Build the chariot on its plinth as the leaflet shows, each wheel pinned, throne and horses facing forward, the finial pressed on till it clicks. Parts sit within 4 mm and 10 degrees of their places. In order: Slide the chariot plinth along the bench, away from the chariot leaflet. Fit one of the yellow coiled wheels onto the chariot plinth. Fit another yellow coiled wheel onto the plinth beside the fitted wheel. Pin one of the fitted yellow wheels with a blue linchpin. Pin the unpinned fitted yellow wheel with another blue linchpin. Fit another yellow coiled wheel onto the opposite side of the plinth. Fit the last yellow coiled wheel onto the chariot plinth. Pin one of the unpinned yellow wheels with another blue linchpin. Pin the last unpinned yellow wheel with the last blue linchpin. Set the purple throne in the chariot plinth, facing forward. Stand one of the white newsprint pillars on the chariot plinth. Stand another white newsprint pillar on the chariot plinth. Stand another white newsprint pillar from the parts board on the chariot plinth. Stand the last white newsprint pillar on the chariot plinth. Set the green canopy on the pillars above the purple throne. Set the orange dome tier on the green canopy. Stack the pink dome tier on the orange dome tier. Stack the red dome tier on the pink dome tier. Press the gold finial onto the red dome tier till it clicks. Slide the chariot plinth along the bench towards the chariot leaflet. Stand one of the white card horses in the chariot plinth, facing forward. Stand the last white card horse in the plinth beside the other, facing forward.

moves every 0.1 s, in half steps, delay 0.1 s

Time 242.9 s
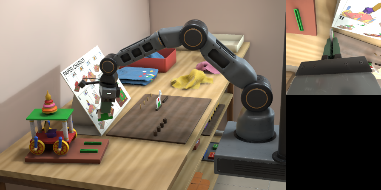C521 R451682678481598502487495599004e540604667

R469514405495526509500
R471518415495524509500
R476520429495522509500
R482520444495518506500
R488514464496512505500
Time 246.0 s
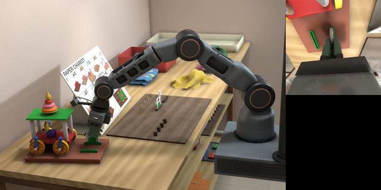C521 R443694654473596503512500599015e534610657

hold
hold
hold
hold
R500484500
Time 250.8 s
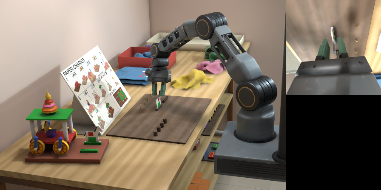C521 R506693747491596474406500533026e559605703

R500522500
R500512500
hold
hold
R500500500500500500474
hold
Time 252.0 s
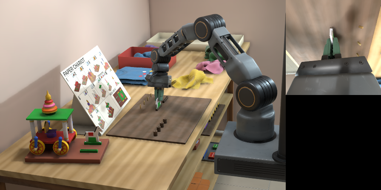C521 R506697747491596474406500533004e558606704

hold
hold
R500488500500500500506
R500474500
R498466496501506498500
R493466489503512497500
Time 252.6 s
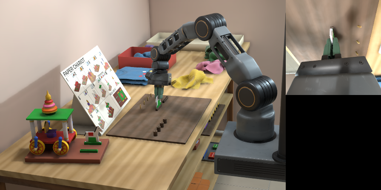C521 R506692747491596475406500535004e559604702

R478472469507520495500
R462482451509526492500
R441492436509530489500
R426498429506532489500
R420500424505532491500
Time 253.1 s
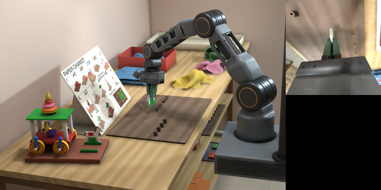C521 R494688734494598483417504556004e556600693

R420500421506532492500
R422502421508532496500
R426502419508532499500
R430500415507534501500
R432500413506536502500
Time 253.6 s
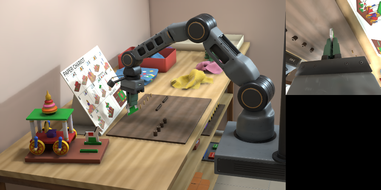C521 R474688712494600492438502578004e547602683

R437502410506536502500
R441500408505534504500
R449496404505534504500
R459492399503536505500
R484484396502536504500
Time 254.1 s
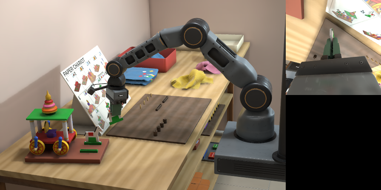C521 R460688686490599500466497594004e541603671

R511478398500534503500
R539472405501530506500
R552476411498526509500
R541484409496524512500
R513498408494524513500
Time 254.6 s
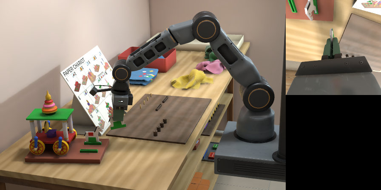C521 R467682663485599503490495599004e549595661

R467512417496520512500
R429520432496516512500
R410522449495514509500
R410520458496512507500
R423514468498508506500
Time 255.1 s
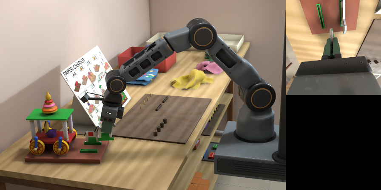C521 R452687643475597503508499600004e541603652

R437512477498506506500
R455508486499504504500
R471506492500504503500
R485502496
hold
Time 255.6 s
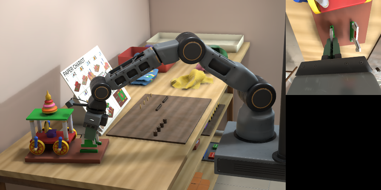C521 R441689639473596504512500599004e534611650

R500500500
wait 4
R500506500
R500512500498500499500
R502514501
R502512501
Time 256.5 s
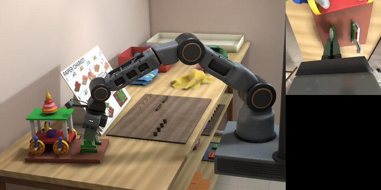C521 R441690639473596503512500599004e533612650

R500510500
R498510499
R500510500
R500510500
hold
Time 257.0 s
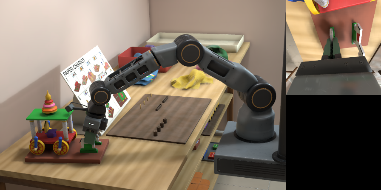C521 R441693639473596503512500599004e532613650

R500502500
hold
hold
hold
R500500500500500500511
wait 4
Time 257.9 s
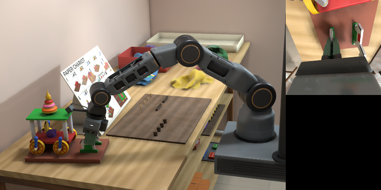C521 R441694639473596503512500599011e532613650

hold
hold
hold
R500484500
R500468500
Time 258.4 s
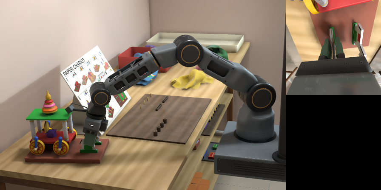C521 R441693639473596503512500599015e532613650

R502454501
R502446501
R503432503502500501500
R509422502502500504535
R527422502
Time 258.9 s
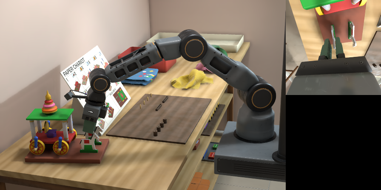C521 R442677639472596504512500599015e537607650

R546428501
R559446504
R562468507500500497500
R553482505498500496500
R539488503498500496500
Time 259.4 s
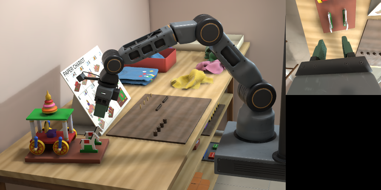C521 R456664640472596503512500599050e551594652

R522494502500500497500
hold
hold
hold
hold
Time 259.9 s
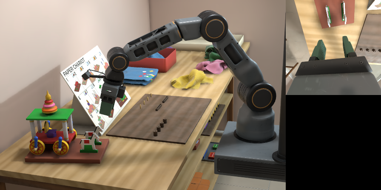C521 R458663640473596503512500599050e553593652

hold
hold
hold
hold
hold
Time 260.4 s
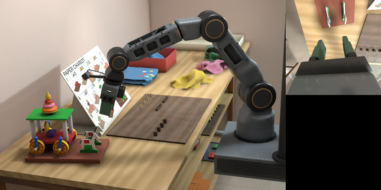C521 R458663640473596503512500599050e553593652

done
